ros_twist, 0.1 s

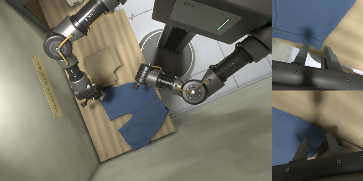R 509 -338 40, 1 8 -100, -17 -98 -8, 44. L 344 -106 46, 5 6 -100, -66 -75 -8, 42. Base. Camera 497 -123 1226, -7 -2 -100, -32 95 0

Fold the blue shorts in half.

right_twist: {linear: {x: 0.000, y: 0.000, z: 0.000}, angular: {x: 0.00, y: 0.00, z: 0.00}}
right_gripper: {position: 0.044}
left_twist: {linear: {x: -0.003, y: -0.006, z: -0.002}, angular: {x: -0.10, y: -0.10, z: 0.01}}
left_gripper: {position: 0.042}
cmd_vel: {linear: {x: 0.000, y: 0.000}, angular: {z: 0.00}}
